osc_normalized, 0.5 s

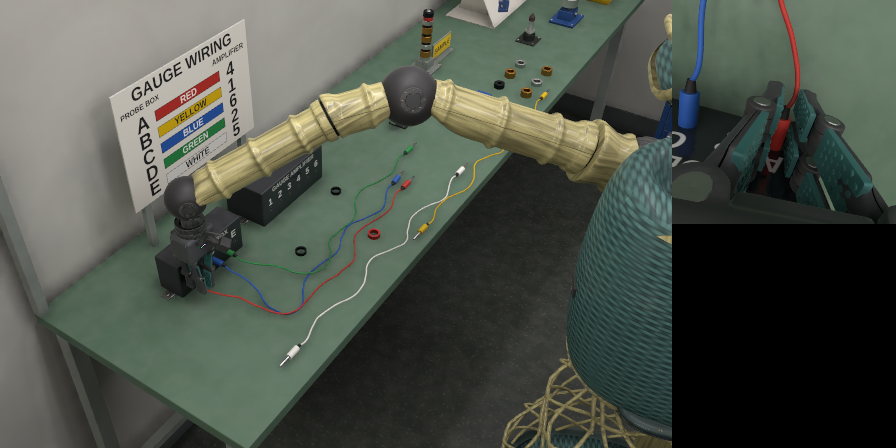R 972 21 53, 0 0 -100, 39 92 0, 12. Base. Camera 454 1111 1226, 15 -74 -65, -98 -19 0

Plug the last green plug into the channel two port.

[-0.004, 0.002, 0.041, 0.000, 0.000, 0.000, 0.54, 0.000, 0.000, 0.000]
